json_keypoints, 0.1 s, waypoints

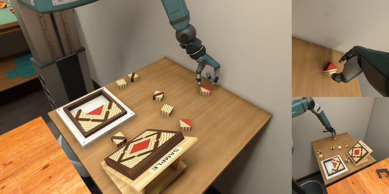R 644 292 55, 16 -17 -97, 72 69 0, 27, tips 15 17 124, 15 76 126, 7 44 74. Base. Camera 913 -381 575, -51 54 -67, 73 68 0
{"arm": {"points": [624.2, 312.2, 171.4, 626.6, 275.1, 54.8, 660.8, 308.0, 54.7], "thumb": [15.2, 17.5, 124.1], "index": [15.2, 76.0, 125.7], "middle": [6.6, 43.7, 73.9]}, "base": [0.0, 0.0, 0.000]}

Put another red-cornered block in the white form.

{"arm": {"points": [624.1, 313.0, 143.4, 627.0, 276.4, 26.8, 660.3, 308.4, 26.8], "thumb": [15.4, 18.4, 124.7], "index": [15.2, 76.1, 125.7], "middle": [6.7, 43.8, 73.1]}}
